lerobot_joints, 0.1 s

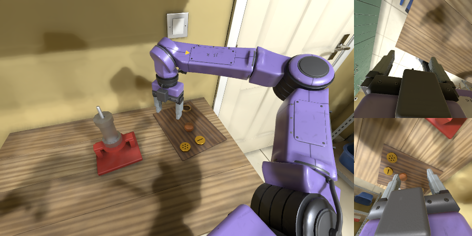R joints 131 54 59 101 78 109 66, 496 -272 150, 0 0 -100, 87 49 0, 73. L joints 161 -16 -38 102 51 -87 -16, 439 390 216, 0 0 -100, 0 -100 0, 94. Torso joints 641. Base. Head -35 44. Camera 118 -47 541, 59 -41 -70, -57 -82 0
{"right_j1.pos": 131.4, "right_j2.pos": 54.5, "right_j3.pos": 58.6, "right_j4.pos": 101.2, "right_j5.pos": 78.2, "right_j6.pos": 108.5, "right_j7.pos": 65.9, "right_grip.pos": 78, "left_j1.pos": 160.9, "left_j2.pos": -16.2, "left_j3.pos": -37.7, "left_j4.pos": 102.5, "left_j5.pos": 50.7, "left_j6.pos": -86.9, "left_j7.pos": -16.1, "left_grip.pos": 100, "t1.pos": 641.3, "forward.pos": 0.0, "left.pos": 0.0, "turn_left.pos": 0.0, "pan.pos": -34.7, "tilt.pos": 44.0}

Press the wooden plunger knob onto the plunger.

{"right_j1.pos": 134.3, "right_j2.pos": 65.1, "right_j3.pos": 51.2, "right_j4.pos": 105.0, "right_j5.pos": 72.9, "right_j6.pos": 107.2, "right_j7.pos": 37.9, "right_grip.pos": 78, "left_j1.pos": 160.9, "left_j2.pos": -16.2, "left_j3.pos": -37.7, "left_j4.pos": 102.5, "left_j5.pos": 50.6, "left_j6.pos": -86.8, "left_j7.pos": -16.2, "left_grip.pos": 100, "t1.pos": 641.3, "forward.pos": 0.0, "left.pos": 0.0, "turn_left.pos": 0.0, "pan.pos": -34.6, "tilt.pos": 44.0}
